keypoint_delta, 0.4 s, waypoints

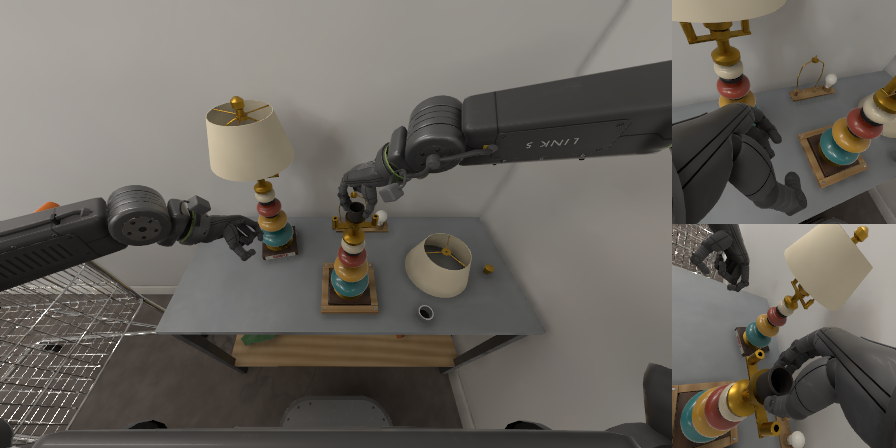R 42 311 320, 0 100 0, -76 0 65, 29, tips 11 19 105, 20 60 106, 5 62 106, -8 34 55, -18 33 50. L -161 384 278, 64 72 -25, -3 -31 -95, 23, tips 13 -15 91, 14 -64 91, 5 -37 63, -8 -33 55, -18 -33 50. Base. Head 0 48. Camera 656, 0 74 67, 100 0 0

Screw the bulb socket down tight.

R499500501460500500541500497t502513496i499492498m500493498r500500497l501500498 L499500500500499495501501503t500500500m500500500r500500500l500500500 B500500500
